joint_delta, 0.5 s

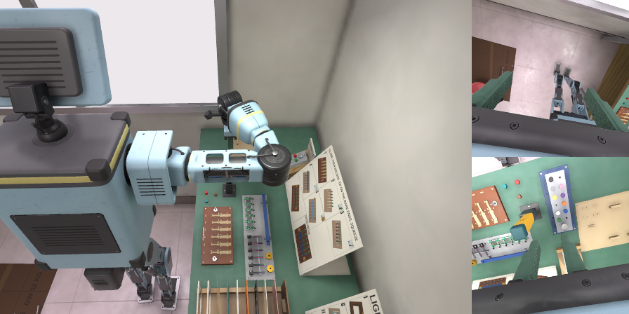R joints 87 99 -78 127 -89 89 119, 274 -463 254, 1 0 -100, 100 0 1, 32. L joints -18 146 38 97 137 -82 36, 418 261 475, 0 0 -100, 0 -100 0, 110. Torso joints 513. Base. Camera -537 -461 1146, 63 -2 -77, -3 -100 0

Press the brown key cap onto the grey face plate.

R499499498494499498495500 L496505502495502500500500 B466557496
